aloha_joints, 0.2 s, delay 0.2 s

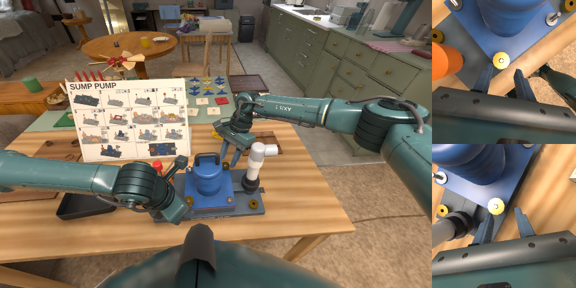R joints 82 24 -97 71 -73 75 94, 504 -78 82, -22 27 -94, 78 63 0, 40. L joints 80 40 -105 131 -125 65 -132, 342 64 83, 22 -27 -94, -77 -63 -1, 40. Torso joints 434. Base. Camera 111 -6 545, 71 -6 -70, -8 -100 0
[1.400, 0.697, -1.830, 2.282, -2.184, 1.136, -2.312, 0.37, 1.425, 0.417, -1.698, 1.231, -1.275, 1.315, 1.641, 0.37, 0.434, 0.000, 0.000, 0.000]

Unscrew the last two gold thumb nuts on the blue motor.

[1.374, 0.602, -1.819, 2.294, -2.213, 1.186, -2.220, 0.36, 1.421, 0.313, -1.686, 1.102, -1.267, 1.325, 1.619, 0.36, 0.433, 0.000, 0.000, 0.000]
